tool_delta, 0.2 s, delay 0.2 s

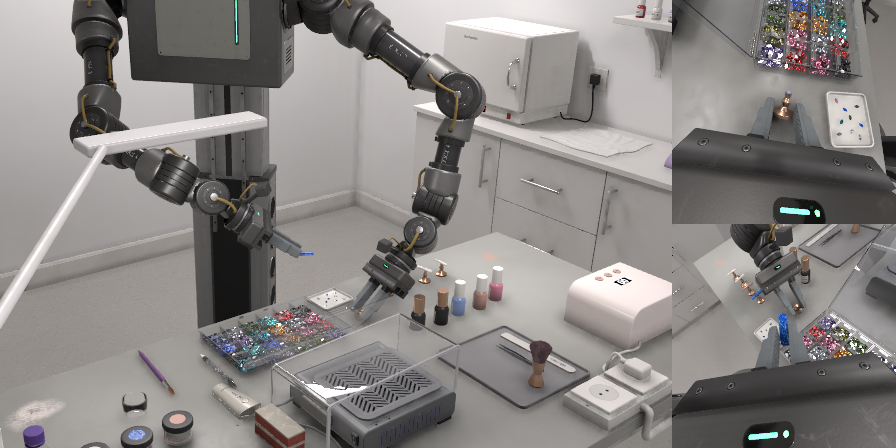R -68 692 1539, 82 56 9, 10 0 -100, 14. L 75 826 1524, -61 69 -39, -54 0 84, 28. Camera 846, 1 38 92, 100 -3 0

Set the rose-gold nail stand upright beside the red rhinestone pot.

R500500500500500500495 L497501501500499500518
